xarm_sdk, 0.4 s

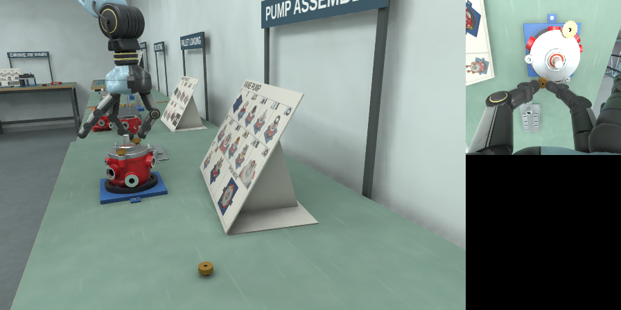R 580 -129 142, 1 0 -100, -99 15 -1, 9, tips 0 -18 174, 30 126 155, 0 14 177, -30 126 155. Base. Camera 438 -1064 338, 40 87 -28, 91 -42 -2
arm.set_servo_cartesian([579.7, -129.2, 141.5, -179.5, -0.2, -98.7])
arm.set_gripper_position(49)
arm.move_thumb(0.0, -18.4, 174.0)
arm.move_index(30.3, 126.1, 155.4)
arm.move_middle(0.0, 13.8, 177.3)
arm.move_ring(-30.3, 125.9, 155.2)
base.move(0.0, 0.0, 0.0)

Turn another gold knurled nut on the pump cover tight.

arm.set_servo_cartesian([581.3, -128.8, 143.5, -179.7, -0.2, -81.8])
arm.set_gripper_position(48)
arm.move_thumb(0.0, -17.2, 175.1)
arm.move_index(30.3, 125.9, 155.7)
arm.move_middle(0.0, 14.6, 179.3)
base.move(-0.1, -0.1, 0.0)
